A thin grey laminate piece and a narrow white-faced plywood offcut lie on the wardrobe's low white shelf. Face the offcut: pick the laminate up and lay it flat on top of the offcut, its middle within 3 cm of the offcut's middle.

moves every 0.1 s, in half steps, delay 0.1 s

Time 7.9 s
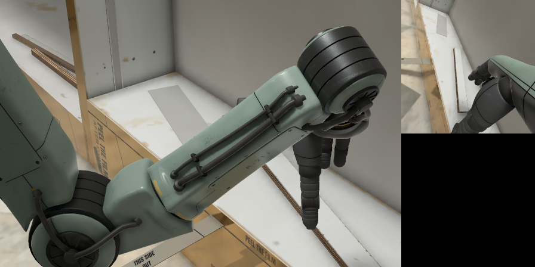C531 R533625437500600500517500598115t519487648i527625649m505626650r484626645e461614405

hold
R494502515
R485508536
R474514562
R466518584
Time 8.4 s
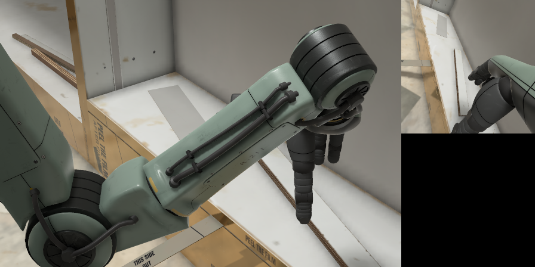C531 R530626445500600500517500598115t519487648i527625649m505626650r484626645e458615408

R461522595
R461524597
R461526597502502499500
R460526596500504497500
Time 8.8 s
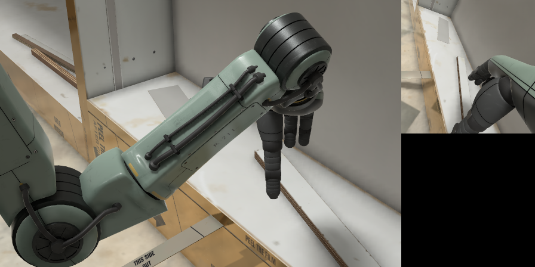C531 R522632466500600499518501598115t519487648i527625649m505626650r484626645e451617413

R458526597
R461526597502504499500
R461528597500504497500
R460530596500504497500
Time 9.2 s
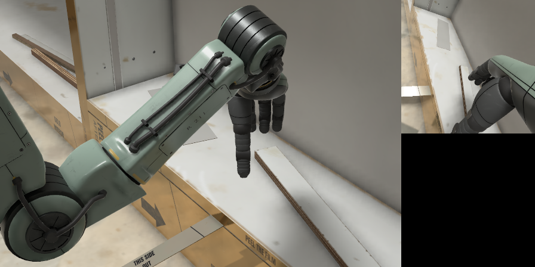C531 R514637485501600498521502598115t519487648i527625649m505626650r484626645e446618417

R460530596500506497500
R460530596500506497500
R461530597500506497500
R463530596502506496500
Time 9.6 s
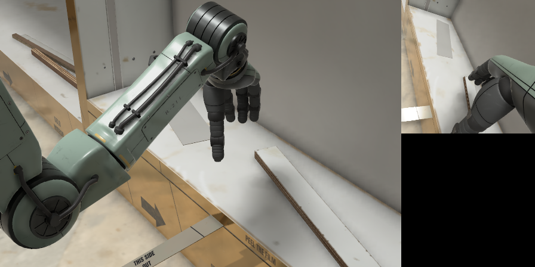C531 R504644509503600496525503597115t519487648i527625649m505626650r484626645e443618425

R461532595502506496500
R460532596499506496500
R461534597499506496500
R463534596500506497500
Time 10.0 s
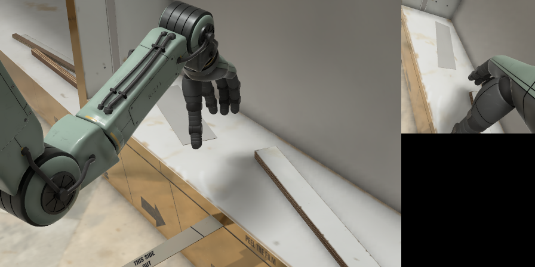C531 R496652530506600494530504595115t519487648i527625649m505626650r484626645e442615434

R461534595500508497500
R463534596499508496500
R461536595501506494500
R461538595502506496500
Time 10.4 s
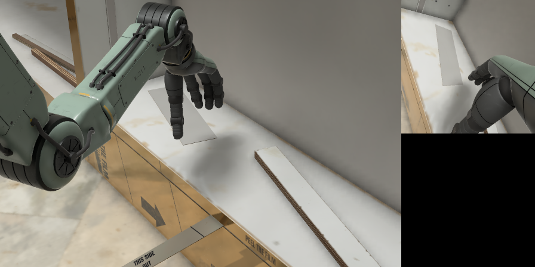C531 R487660550508599492535504594115t519487648i527625649m505626650r484626645e441610447

R465538589500506497500
R468534584500504497500
R471532575500504497500
R475530567502504499500
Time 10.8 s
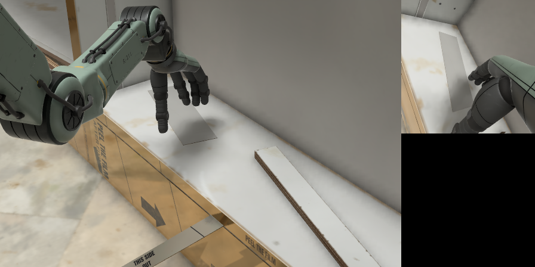C531 R480668569509599491538505592115t519487648i527625649m505626650r484626645e441601463

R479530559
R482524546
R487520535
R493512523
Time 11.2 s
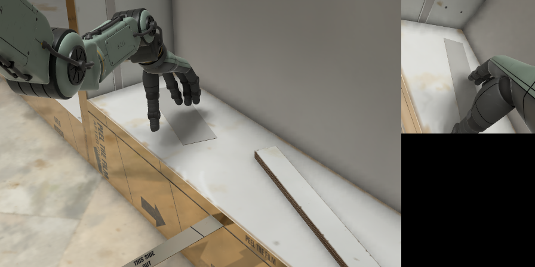C531 R476673579509599491539505592115t519487648i527625649m505626650r484626645e441591475

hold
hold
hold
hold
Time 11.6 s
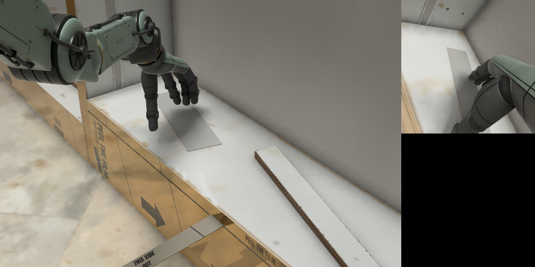C531 R475674580509599492539504592115t519487648i527625649m505626650r484626645e441590476

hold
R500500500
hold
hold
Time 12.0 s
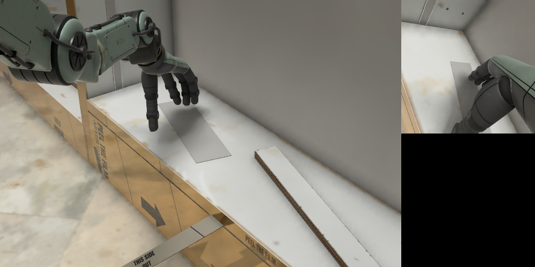C531 R475674580509599492539504592115t519487648i527625649m505626650r484626645e441590476

R501500482500512500500
R501502462499524498500
R501504454499530498500
R502504456502532499500
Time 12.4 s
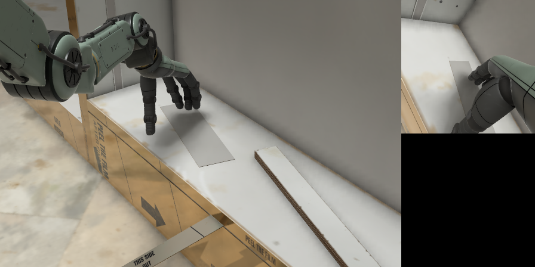C531 R476674575509599490550504587115t519487648i527625649m505626650r484626645e439594472

R501506462500532500500
R500508470499532498500
R500508477499532498500
R501512482500532500500
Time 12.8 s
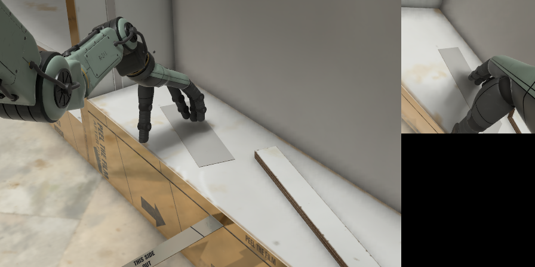C531 R476676567506599489572503570115t519487648i527625649m505626650r484626645e435600466

R501510492500526500500
R500510497497520500500
R499514498497512500500
R498518497500504500500
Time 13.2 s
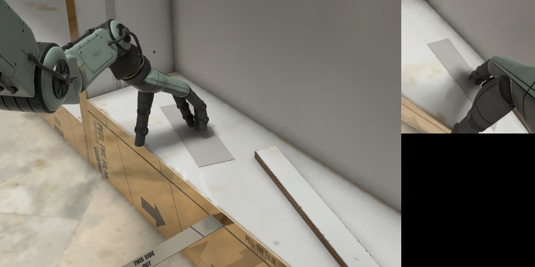C531 R476679565504599488582504557115t519487648i527625649m505626650r484626645e435597470

R495512494
R492504486
R484502472
R476502458
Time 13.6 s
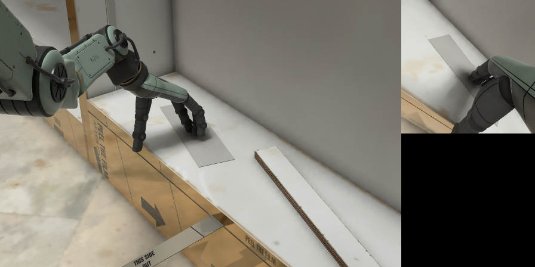C531 R474680562504599488582503557115t519487648i527625649m505626650r484626645e433601466

R469502446
R464502439
R463502438
R464502439
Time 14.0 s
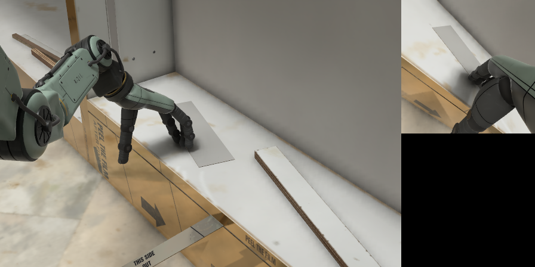C531 R466680549504599489582503557115t519487648i527625649m505626650r484626645e429611451

R466500445
R471500452
R479500466
R486502478
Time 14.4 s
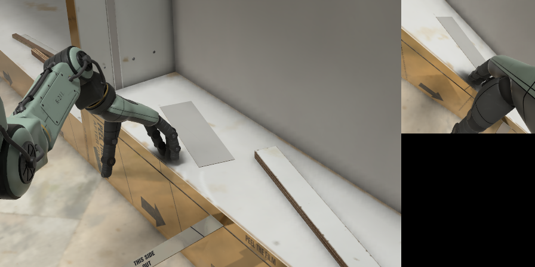C531 R460680539504599489582503557115t519487648i527625649m505626650r484626645e426616439

R492500489
R497498492
R499488496502502493500
R500480497506506488500t500502500i500498500m500498500r500498500
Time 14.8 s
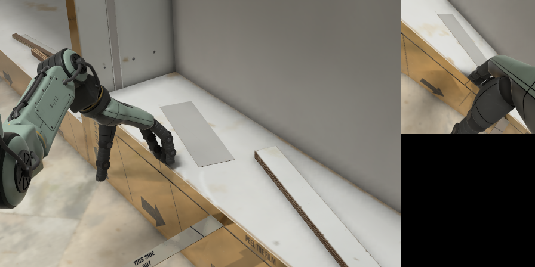C531 R459679537506599489582501557115t519487648i527625649m505626650r484626645e425616437

R504484502510508483500i500499500m500499500r500496500
R509494506511510479500t500510503i500494502m500495501r500493500
R515504514512510476500t500505501i500496501m500497500r500498500
R517510522512510476500t500507501i500493501m500494500r500497500
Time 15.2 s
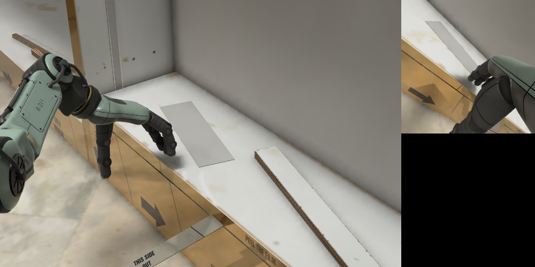C531 R462677539521598496585484550108t519494649i527621651m505622650r484620645e423617436

R518514527513510478500t500503499i500492499m500493499r500495500
R517514530513510478500t500504499i500496498m500491500r500493500
R518516527512510476500t500505500m500490500r500492500
R519516525515510476500t500505500i500497499m500494500r500491500
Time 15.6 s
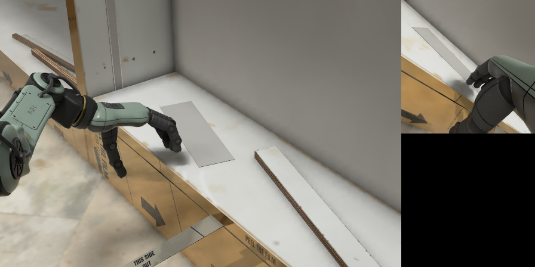C531 R467680545538593503584464541093t520499649i527611650m505612650r484614645e421614445

R519514521513510478500t500507500i500493500m500494500r500490500
R516512518510510480500t500509500i500490500m500494500r500489500
R514510512510508483500t500510500i500489500m500491500r500489500
R510508507508506487500t500511500i500489500m500490500r500495500
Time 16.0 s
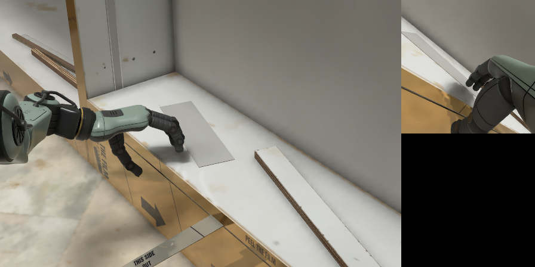C531 R471683549552585508580448531074t520509649i527601650m505604650r484600645e420608456

R507506502506504491500t500509500i500495500m500490500r500495500
R504502502504502495500t500503500i500496500m500495500r500496500
R503502500t500502500m500497500
Rt500502500i500497500
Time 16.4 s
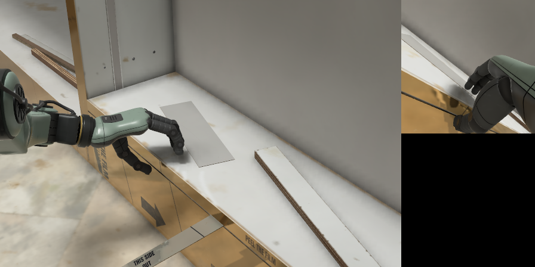C531 R472684550556582509578444528059t520517649i527594650m505595650r484595645e420604462

Rt500508499i500494499m500497499
Rt500501500i501500500m500499500
Rt500497500i500504500m500502500r500502500
R499494496499500508500t500492500i500508500m500505500r500505500
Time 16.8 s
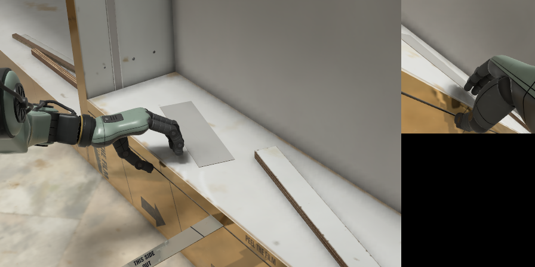C531 R472684550556582509578444528055t520519649i527593650m505594650r484595645e420604462

R497488492495502516500t500498500i500501500m500501500r500501500
R496480491494502522500t500497500i500502500m500502500r500502500
R496474491494502525500t500495500i500505500m500505500r500504500
R501464492491502527500t500497500i500504500m500504500r500503500
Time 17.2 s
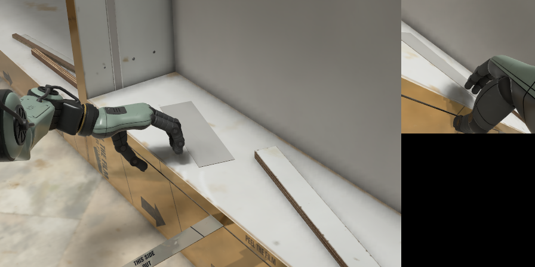C531 R471680548543590505586458529064t520514649i527598650m505598650r484598645e422610452

R512450499492502529500t500495500i500506500m500506500r500505500
R517458512491498527500t500499500i500501500m500501500r500502500
R516482528490490520500t500496500i500504500m500504500r500505500
R515502539489484516500t500493500i500506500m500506500r500507500
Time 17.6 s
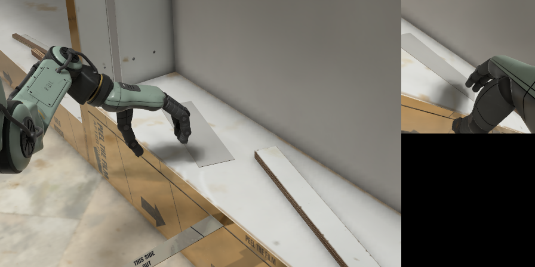C531 R473673550524597499591478534072t519511649i527602650m505602650r484603645e426610452

R515512544489482516500t500490500i500509500m500509500r500509500
R515510546490482517500t500489500i500511500m500511500r500510500
R514512542490482517500t500489500i500510500m500511500r500511500
R514512535491482514500t500489500i500507501m500511500r500510500
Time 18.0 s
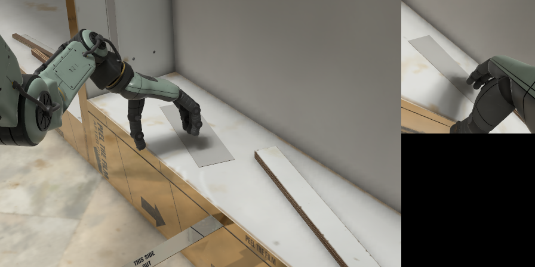C531 R476676559512599493588493548098t519498649i527615650m505615650r484615646e431604462

R509512528492484513500t500489499i500510499m500511500r500509500
R507510520494486512500r500507500
R504508512497490510500
R502510506499494506500
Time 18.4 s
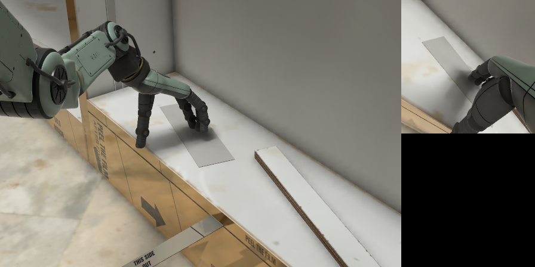C531 R477678564505599488583502556115t519487648i527624649m505625650r484625646e434599467

R501520502
R499520496500500500500
R494510489
R490508483
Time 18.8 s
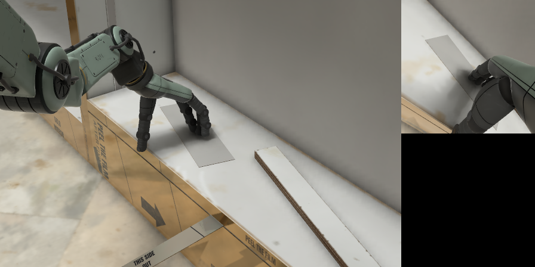C531 R477680564504599489582503558115t519487647i527625649m505627649r484626646e435598468

R488506481
R491506484m500497501
hold
Rm500496501
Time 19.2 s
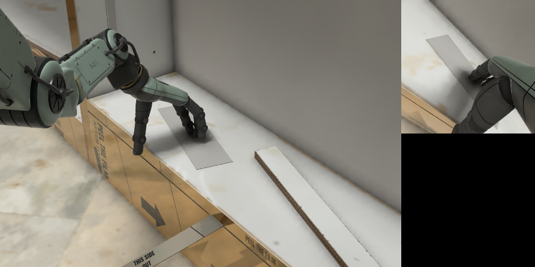C531 R475681561505599489582502558115t519487647i527625649m505628649r484626646e434601465

hold
Rm500495502
hold
Rm500494502
hold
Rm500494501
Rm500494501
Rm500494501
Rm500494501
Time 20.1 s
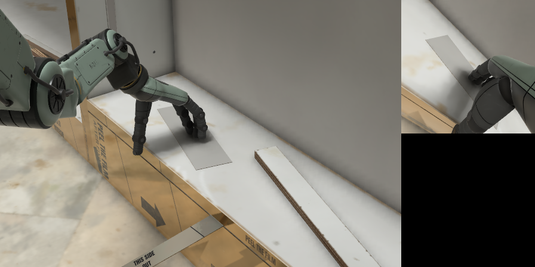C531 R475680561505599489582502558115t519487647i527625649m505626650r484626646e434601465

Rm500494501
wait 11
Rm501495501
hold
hold
hold
hold
hold
hold
hold
hold
hold
hold
Rm500496500
hold
Rm500496501
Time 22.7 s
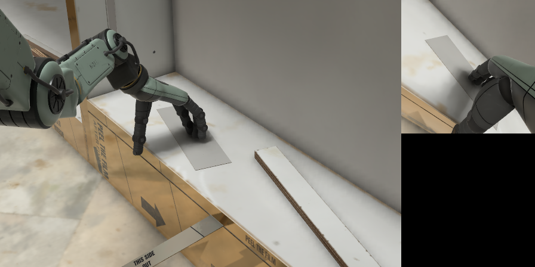C531 R475680561505599489582502558115t519487647i527625649m505625650r484626646e434601465

hold
Rm500497501
hold
hold
R499506496m501497501
hold
Rm501498501
hold
hold
Rm500498501
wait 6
Rm500499500
hold
hold
Rm500499501
R498506494
R491506482
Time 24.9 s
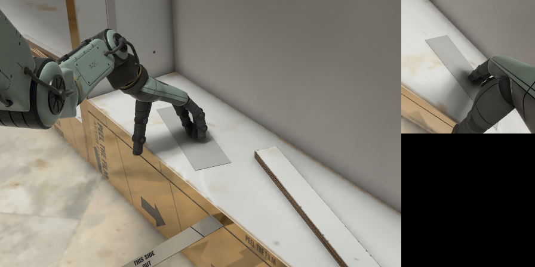C531 R475680561505599489582502558115t519487647i527625649m505626650r484626646e434602464

R483506468
R474508452
R466508443
R463506435
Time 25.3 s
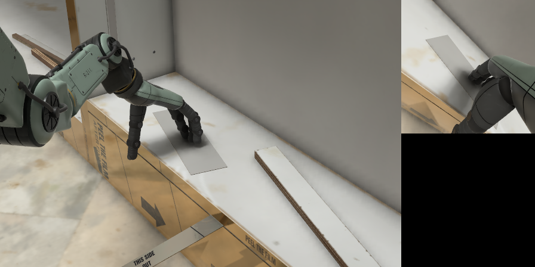C531 R472680555505599489582502558115t519487647i527625649m505627650r484626646e432607457

R464506437m500496500
R468506444
R471506452
R479506463m500497501
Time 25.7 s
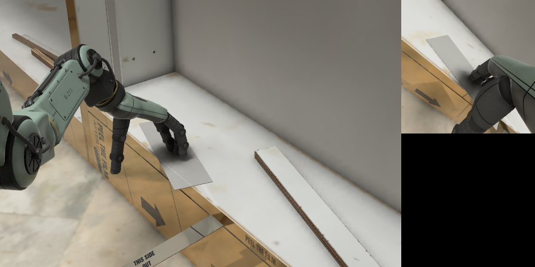C531 R464680542505599490582502558115t519487647i527625649m505626649r484626646e427615441

R488506474
R492506486
R496504491497502502500
R497494492500504497500m500496501
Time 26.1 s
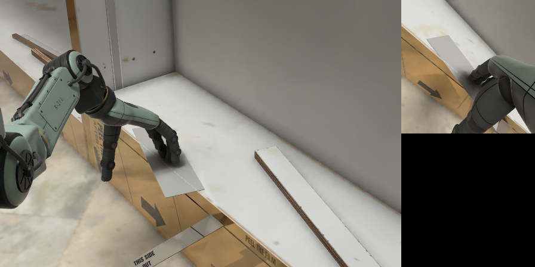C531 R461680538505599489582502558115t519487647i527625649m505627650r484626646e426616438

R500484493504506489500t500504501i500497501m499492501r500497500
R506484501510508483500m500496500
R510494507511512479500t500506501i500495501m500500499r500499500
R514506515510512477500t500506500i500494500m500499499r500497500
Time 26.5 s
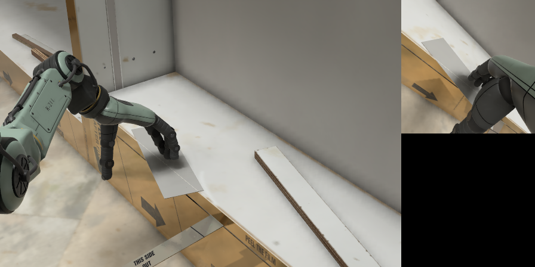C531 R462678537512599493584493554113t519490648i527623650m505620651r484624646e424617436

R517510522512510476500t500506500i500493500m500496499r500494500
R518512527513510478500t500505500m500495500r500491500
R519514528513510478500t500506500i500495500m500494500r500490500
R521516527515510476500t500506500i500495500m500494500r500489500
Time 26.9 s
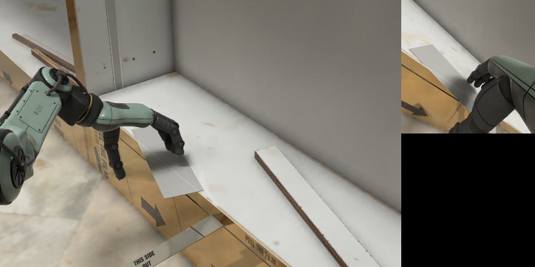C531 R467680543531595501585472544099t520498649i527615650m505616650r484616646e423615442

R518516524515510476500t500507500i500494500m500493500r500491500
R516516521511510479500t500506500i500492500m500492500r500496500
R516514518510508480500t500507500i500491500m500491500r500495500
R514510512510506483500t500509500i500490500m500490500r500493500
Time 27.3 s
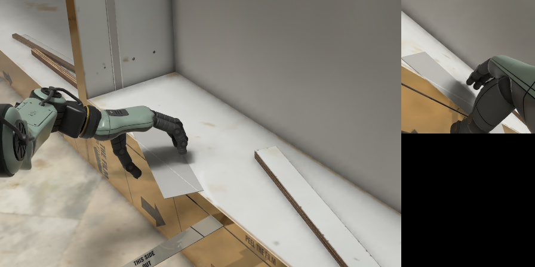C531 R472683548547588507582454534082t520505648i527606650m505607649r484606646e421609454

R509508506508506487500t500510500i500489500m500489500r500490500
R505504504504504492500t500504500i500495500m500495500r500495500
R504502502504502495500t500504500i500496500m500495500r500495500
Rt500503500i500498500m500497500
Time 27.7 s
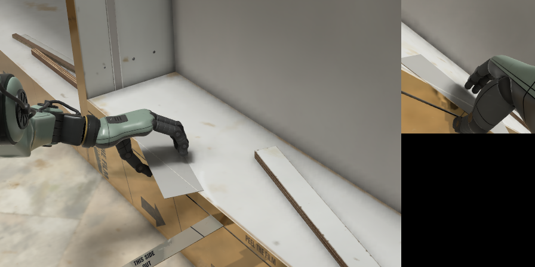C531 R474685550555583509578445529063t520514649i527596650m505597650r484597646e421605461

Rt500504500
Ri500498500m500499500
Rt500507500i500495500m500498500
Rt500502500i500498500m500498500r500497500
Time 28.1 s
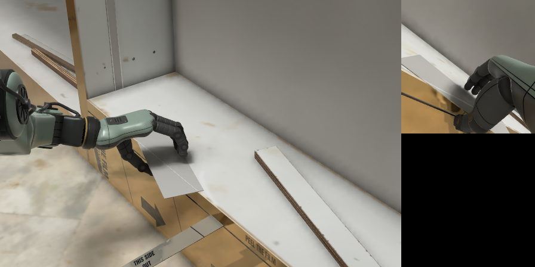C531 R474685550556582510578444528055t520519649i527592650m505594650r484595646e421605461

R499500498t500504500i500497500m500496500r500495500
R495498496t500502500i500498500m500499500r500492500
R492496496500502500500t500501500m500499500r500499500
R493492498t500503500i500496500m500497500r500498500
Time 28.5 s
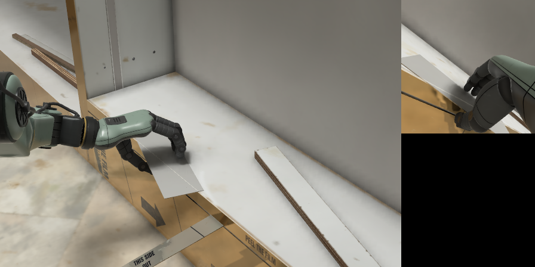C531 R473684549556582509578444528048t520522649i527589650m505591650r484589646e420605460

R494488499498502501500t500506500i500495500m500493500r500496500
R495488496t500509500i500493500m500490500r500492500
R496486498t500511500m500489500r500490500
R499484498t500510500i500494500m500490500r500494500
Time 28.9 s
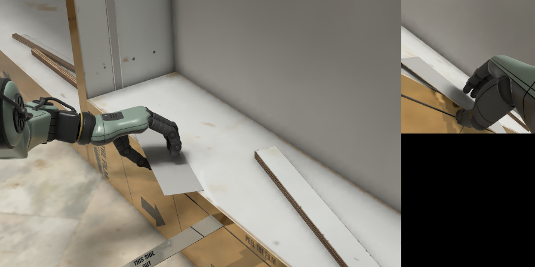C531 R472682548555583508579445528032t520531649i527582650m505581650r484582646e420607457

R497482500t500510500i500495500m500495500r500494500
R499488498t499503500i500495500m500495500r500494500
Rt499503500i500494500m500496500r500494500
Rt500502500i500494500
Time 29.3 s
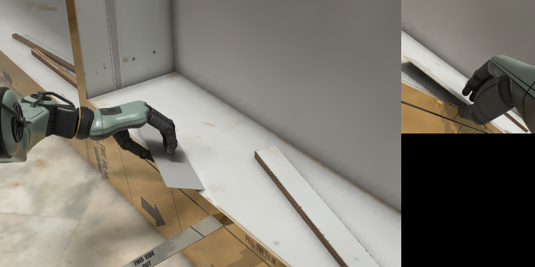C531 R472679548555583508579445528018t520538649i527577650m505574650r484575646e420608455

Rt500504499i500498499m500500499r500496500
Rt501510497i500496498m500498499r500495500
Rt501514496i500494498m500497499
Rt501513496i500493498m500496499
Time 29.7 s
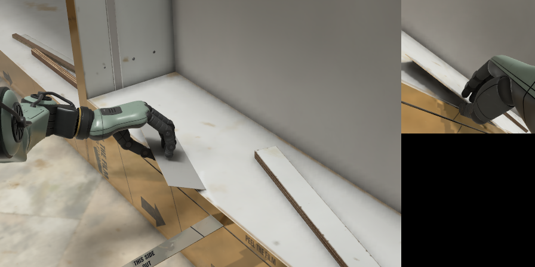C531 R472679548556583508579445528005t520547647i527571649m505571649r484569646e420608455

hold
Rt501506498i500494498m500497499
R500500500500500500500
R503488500
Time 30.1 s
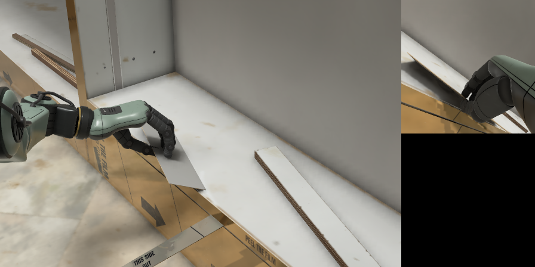C531 R472679548556583508578444527003t520549646i527571649m505571649r484568646e420608455

R508478504i500493498m500497499
R514472505
R519470505t500505499r500499500
R523468507m500498500
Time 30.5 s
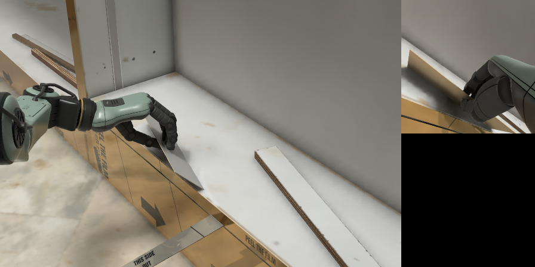C531 R475673549556583508579444527000t520551646i527568648m505569648r484568646e421610452

R524466509t500505499
R524460512i499495499m500497500r500496498
R522460513t500505498m500497499
R512474509t500506498i500494498
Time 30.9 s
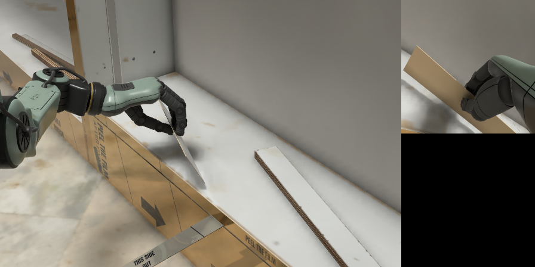C531 R479666551555583508579445527000t520551646i527568649m505567649r484566645e423610452

Ri500493498r500500501
Rr500501501
hold
R503498498t501507498r500498499
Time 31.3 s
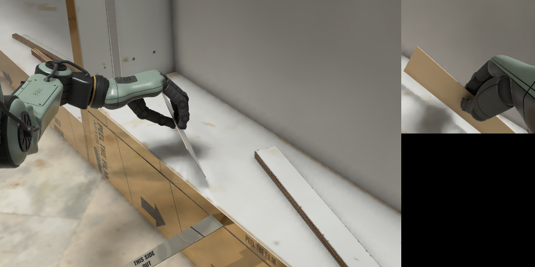C531 R480664552556583508578444527000t520551646i527567649m505567648r484566646e423610452

R518492491m501498499
R534488482
R551484469m500497499r500499500
R564482459500498500500t500508497
